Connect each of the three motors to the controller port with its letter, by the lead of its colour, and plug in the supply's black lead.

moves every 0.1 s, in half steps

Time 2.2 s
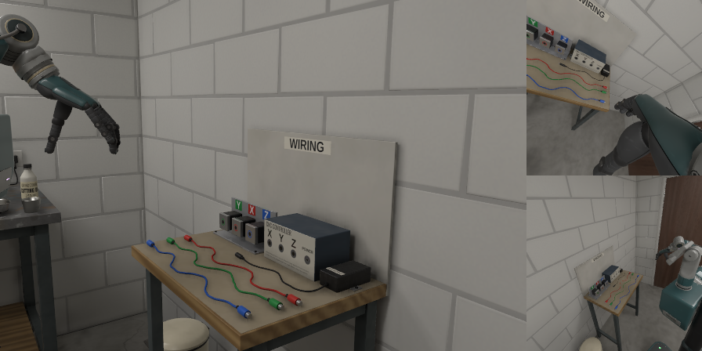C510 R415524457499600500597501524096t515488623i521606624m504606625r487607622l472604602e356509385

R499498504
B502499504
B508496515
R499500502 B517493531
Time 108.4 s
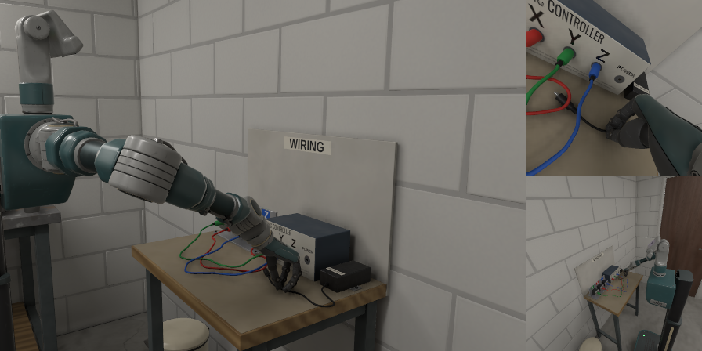C510 R515612499498600507594499534000t515543625i522553626m505564626r487549621l472551609e454529422

R471506403499532501500t502517494i498487495r500499500
R471506403499530501500t502515495
R471506403499530501500e437504458
R471506403497530503500e436504459
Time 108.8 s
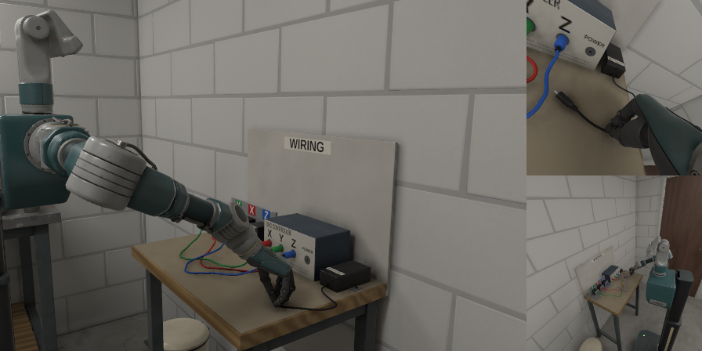C510 R510612480500600508599499513000t512549623i521551626m505559625r487548621l472550609e441529412

R472506410497528503500e438508465
R475506419499526501500e445506472
R479506435499522501500e459502481
R483506447499516501500
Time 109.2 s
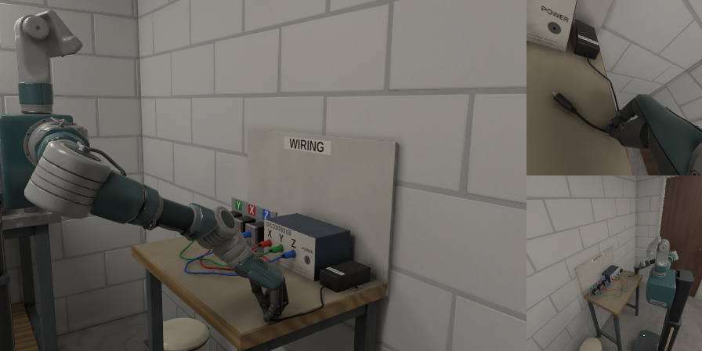C510 R506612466501600508600500496000t512549623i521550626m505559625r487548621l472550609e430530406

R488506467497510503500
hold
R493506490
hold
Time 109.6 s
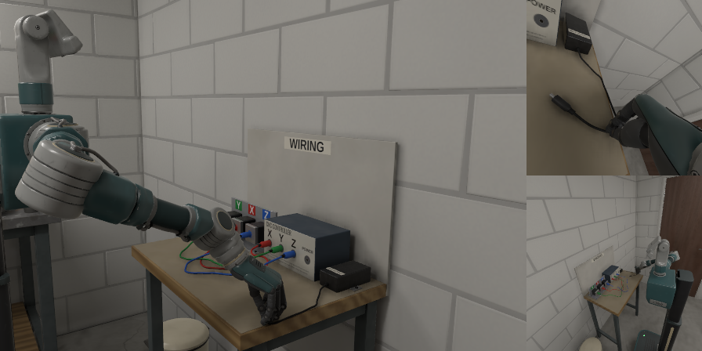C510 R505612463501600508600500492000t511549623i521550626m505559625r487548621l472550609e428530405

hold
R497498500500500500500
hold
hold
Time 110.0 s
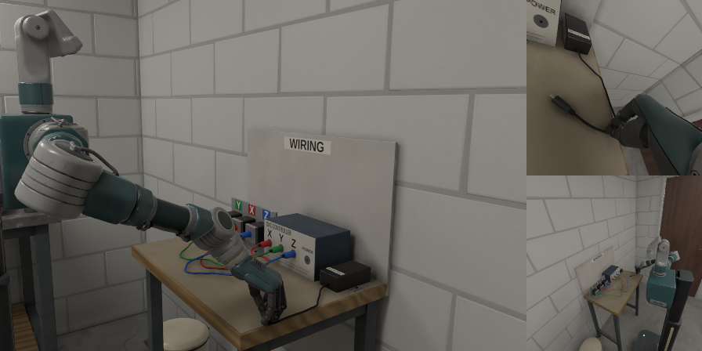C510 R505612463501600508600500492000t511549623i521549625m504559625r487548621l472550609e428530405

hold
hold
hold
Rt505504498i500496498m500500499r500504501l499503501
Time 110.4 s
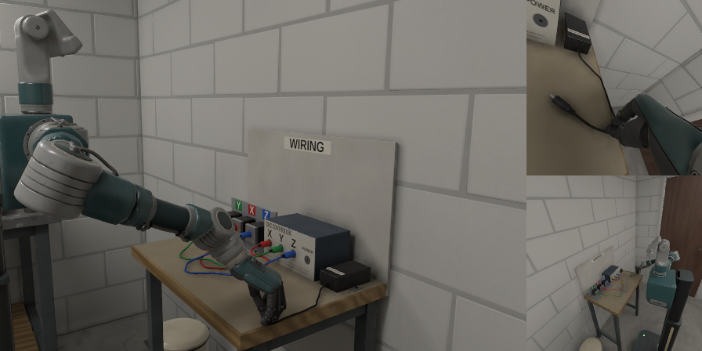C510 R505612462501600508600500492000t511549623i521549625m504559625r487548621l472550609e428530405

Rt504485503i501513502m499512501r499515502l497516503
Rt504465502i501533502m500523500r498532501l498527502
Rt504461502i502533501r499533500l500530500
Rt502468499i499525498m500522499r501523498
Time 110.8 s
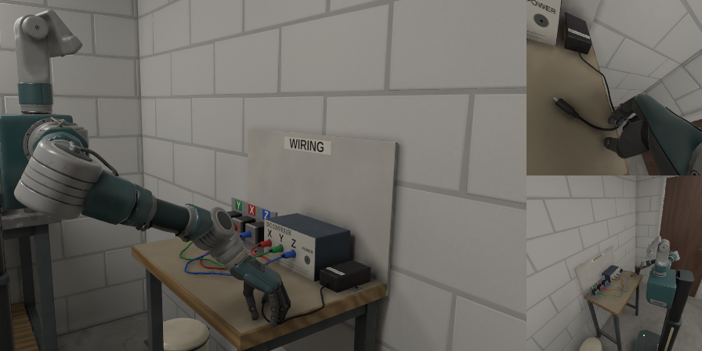C510 R505612463500600508600500492039t514523626i522575628m504577625r486576623l470575612e428530405

Rt501485499m500511500r502510498l501513498
Rt500495499m500504500l502506498
hold
Rr500501500
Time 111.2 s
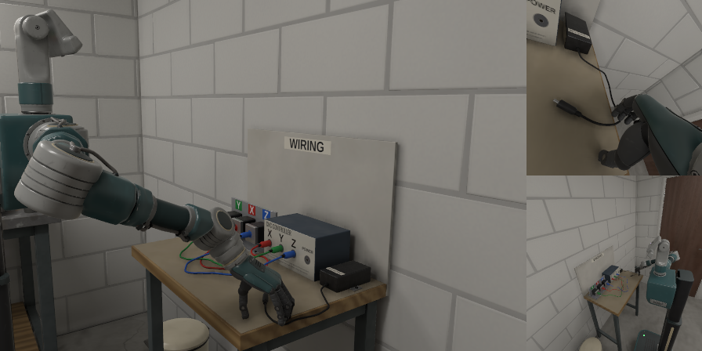C510 R505612463500600508600500492063t515508624i521586625m504587625r487586621l472587609e428530405

hold
R497500497
R495502491499502501500
R495494491
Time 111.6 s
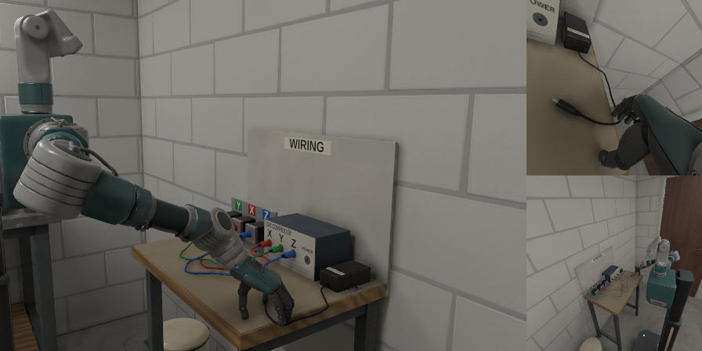C510 R505613462500600507600500492063t515508624i521586625m504586625r487586621l472588609e428530405

R496482496
R497470500
R497460503
R500456511
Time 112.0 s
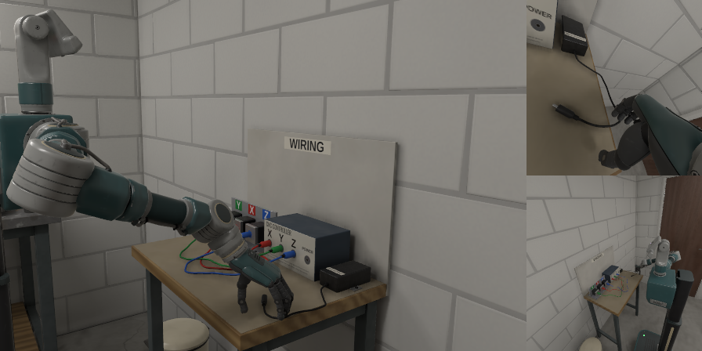C510 R504607461500600507600501491063t515508624i521586625m504586625r487586621l472588609e425529404

R502458526
R502466534
R504476533e514510506
R501488521e510510504
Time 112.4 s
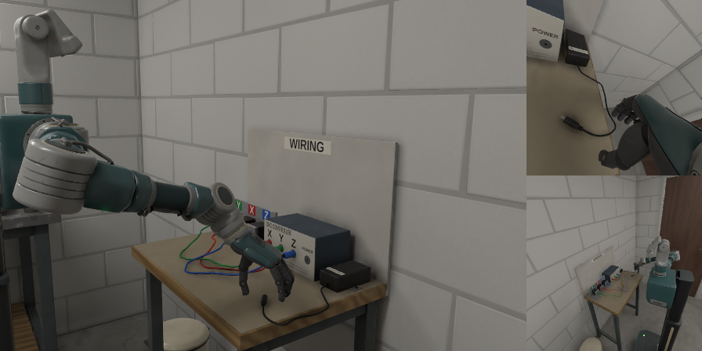C510 R505600467500600507600501491063t515508624i521586625m504586625r487586621l472588609e427529405

R500494511e507500502
hold
hold
hold
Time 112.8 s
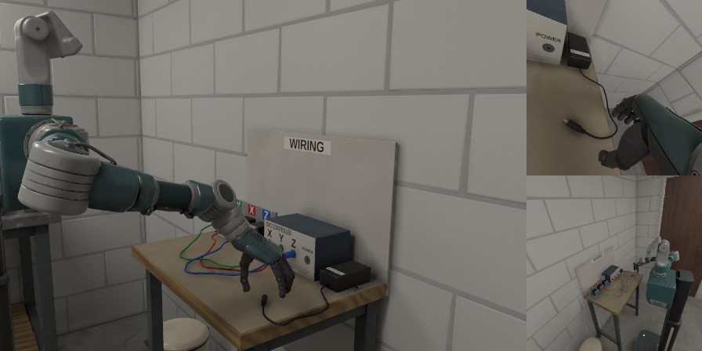C510 R505599468500600507600501491063t515508624i521586625m504586625r487586621l472588609e428529405

hold
hold
R500502503
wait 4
Rt500497501i499503501m500493498r500498500
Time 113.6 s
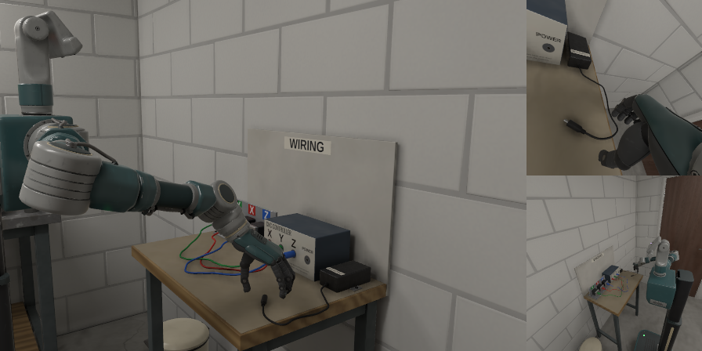C510 R506600468500600507600501491063t515508624i521586625m504586625r487586621l472588609e429529405

Rt500491501i497510501m500475488r500481495l501491502
Rt500484500i495516500m501463469r501461478l505467495
Rt500483498i495516498m502466455r503457454l507451472
Rm502482463r503474452l505462455
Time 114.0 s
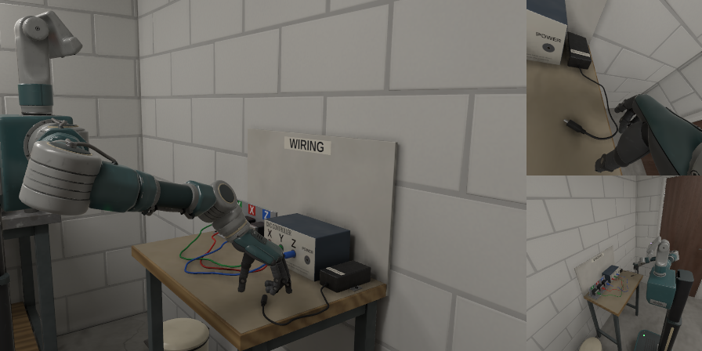C510 R506600468500600507600501491067t515493624i516602625m505549596r488548600l476555604e429529405

Rr502492467l503484459
Rm500499493l500500478
Rl500501491
Rr500500499
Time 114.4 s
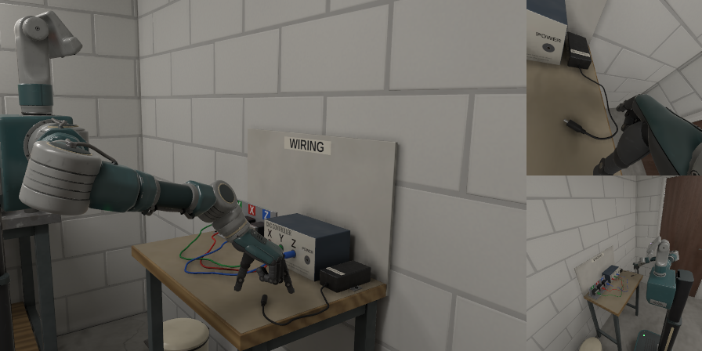C510 R506600468500600507600501491071t515488623i515604624m506543575r490540567l478539562e429529405

R497498503t500502501i500499500r500500499
R498498510501500499500t500511501i500494501
R500498520504502499500t500515501i500489501
R501500527507502499500t501512501i500491500
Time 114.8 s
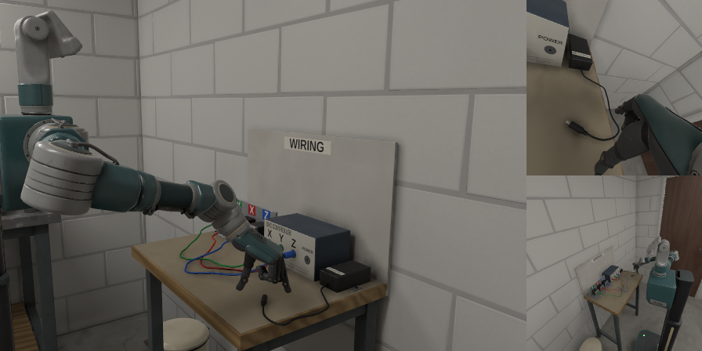C510 R506600470500600508600500491060t515495624i515596627m506543575r490540566l478539560e429529406

R502500528507502499500t501508501i500494499
R502498528507500499500t500503499i500493491
R501498527507500499500i500490485
R501500527507502499500t500504494i501489483
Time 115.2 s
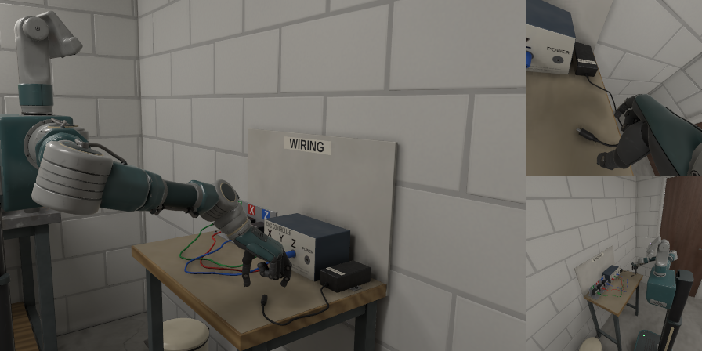C510 R506600476501599514600500490045t515504625i515583619m506543575r490540566l478539560e432530407

R501502527507502499500t500509487i501490489
R501504527507502499500t501511483i501497495
R501508524507502499500t500509486i500497499
R500514523506500497500t500506496
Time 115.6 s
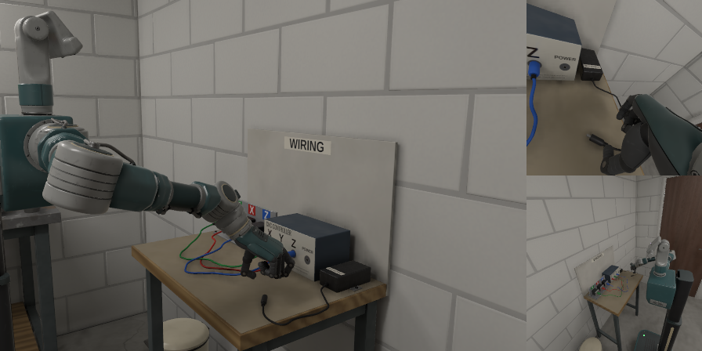C510 R507601481502598519599500489029t516515609i516576607m506543575r490540566l478539560e436530409

R500520517504500499500t500507502i502489497m500500498r500500499l501501498
R498524510t500502499i500498500m500500499r499500500l501500499
R500526506i500499500
R499526501t500498497m500500501r500500501
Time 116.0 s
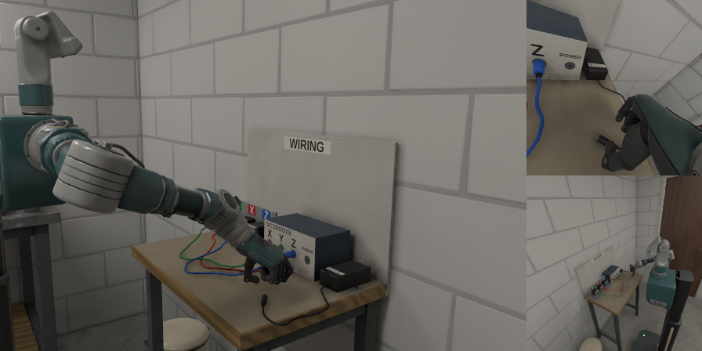C510 R507606484502598520599500489022t516520608i517571607m506543574r490540566l479539559e439530411

R497526500t501501499
R496518501t501509497i501491497m500500499r500500499l500500499
Rt502519494i503482492m500500497r500500497l500500498
Rt500503499i500498500m500501500r500500499l500501500
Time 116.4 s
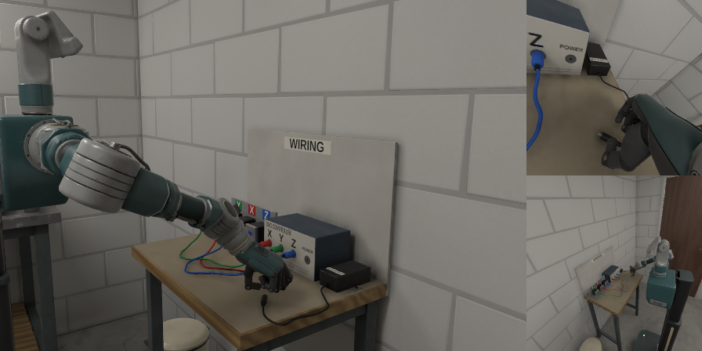C510 R507610484502598520599500489011t517527604i518564604m506543573r490540565l479539559e441529412

R497498500t500494502i499509503m500500502r500500501l500500501
Ri498513505m500500502
hold
R497502500t500502501i500496501
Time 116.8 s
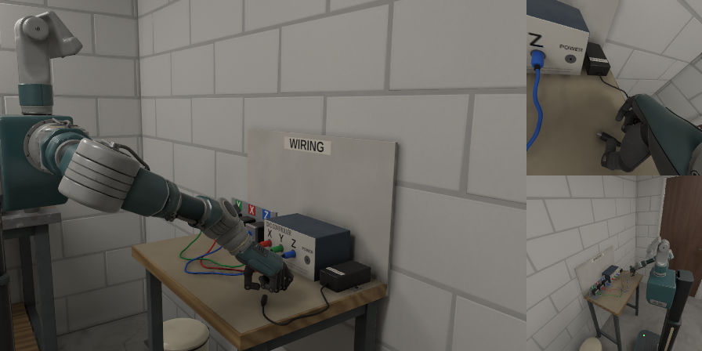C510 R507610484502598520599500489021t517522606i517572607m506543574r490540566l478539559e441529412

R496510499501498499500t500504500i500495500
R492520497503498500500t500505500
R490528496t501504500i501495500
R492530497501498501500i501495500
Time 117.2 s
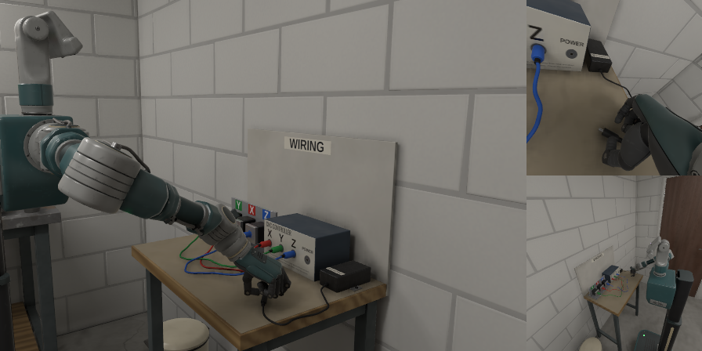C510 R506614483502598522599500489014t517526607i517567608m506543574r490540566l478539559e441529412

R493526498t500502500
R494518500t500502500i500495500
R497510500t500503500i500495500
R497506500t500503500i500495500
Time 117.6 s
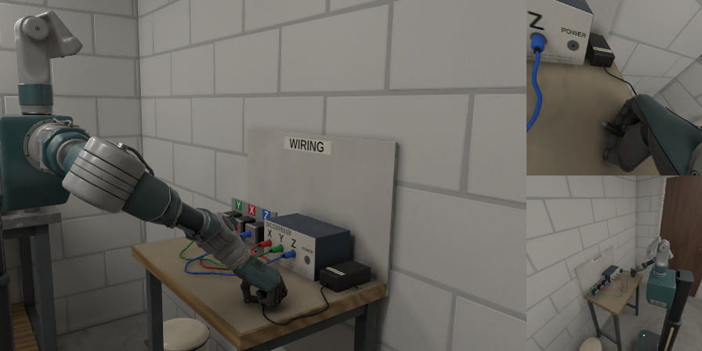C510 R506617483501597522600501490008t517529606i518561608m506543574r490540566l478539559e442529413

Rt500504500i501495500
R500506500500500500500t500504500i501495500
Rt500505500i501495500
Rt500501500i500499500
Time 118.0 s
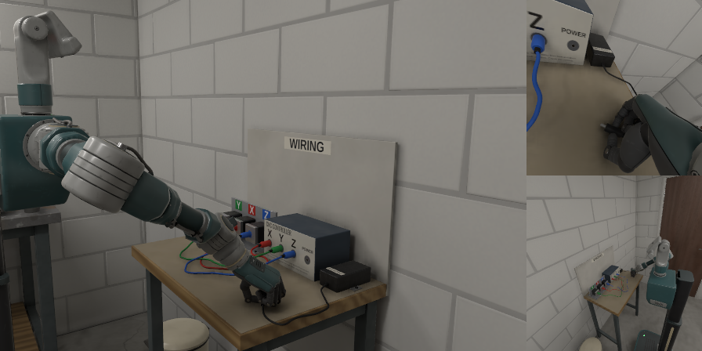C510 R505617483502597523600501490004t518531606i519556608m506543574r490540566l478539559e442529413

R499500499t500504498i500496497m500500499r500500499l501500499
R499494499t500508496i501492495m500500497r500500497l501500497
R499484501t501510495i502490494e489504494
R497478503t500505497i501493496m500500497r500500497e486504491
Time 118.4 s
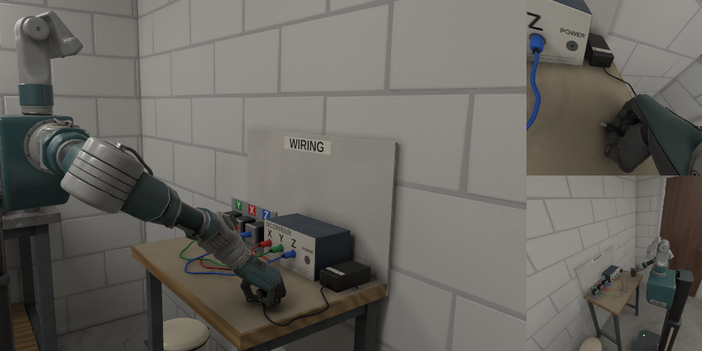C510 R506616483501597522600501490001t518534606i519556608m506543572r490540564l479539557e441530412

R496482501t500502499i501496498m500500497r500500497l501501497
Rm500500497
Rm500500497r500500497
Ri501495497m500500497r500500497l500500498
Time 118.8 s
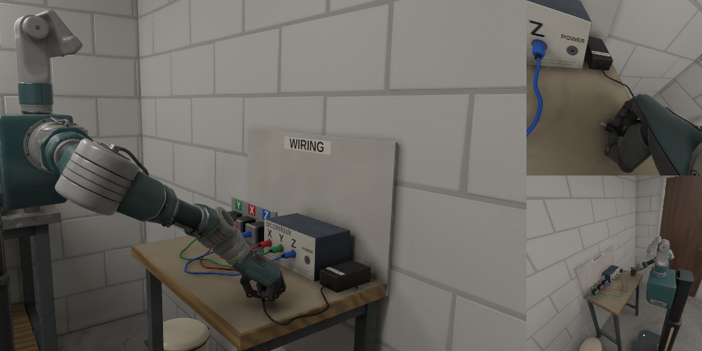C510 R505614483501597522600501490002t518534606i519557608m506543568r490540561l479540554e440530411

R499498501t500504498i501493496m500500497l500500498
R500490506501506501500t501509495i502488493r500501498l500501498
R500482508503512503500t501512493i503486491m500501498l500501499
R501474513503516506500i503486491m500501498r500501499l500501499
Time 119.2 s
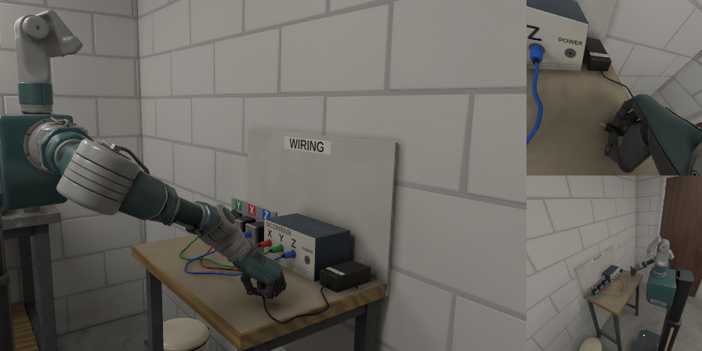C510 R506613483501597523599502486001t518534606i520556608m506544565r490540558l479541552e440530412

R503470517504520507500t501514493i502484491r500501499
R504470521504526510500m500501498l500501499
R505472526505530511500r499501499
R507476530507534513500
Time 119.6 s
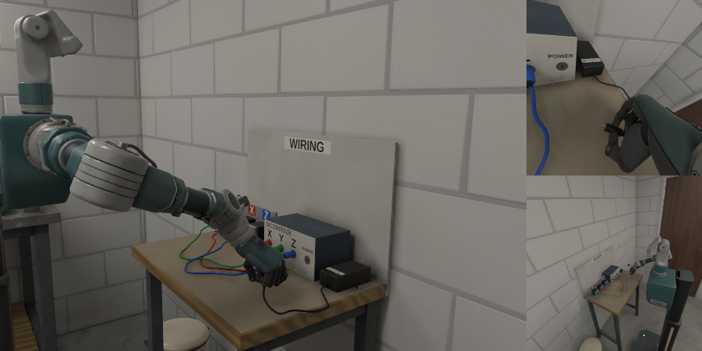C510 R507607487499596526595510469001t517534606i519556608m506545563r490541557l478542551e445530415

R507482530507534513500
R507486530505534511500r500501499
R507488530505534511500
R507490530507534513500
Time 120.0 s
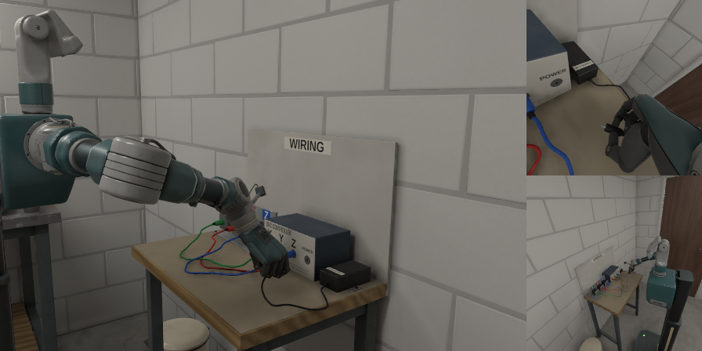C510 R509604494497595531583520447001t517534606i519556608m506545563r490542556l478542551e453529421

R507490530507532513500
R507492530505532511500
R505492528504530510500
R504494524504526510500
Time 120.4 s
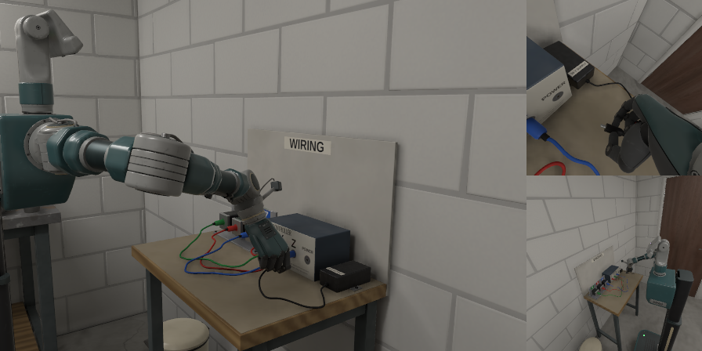C510 R510602500496593536566529431001t517534606i519556608m506545563r490542556l478542551e460527429

R502494520505522509500
R501496513503516506500
R498496510501510504500
R499496504501506501500
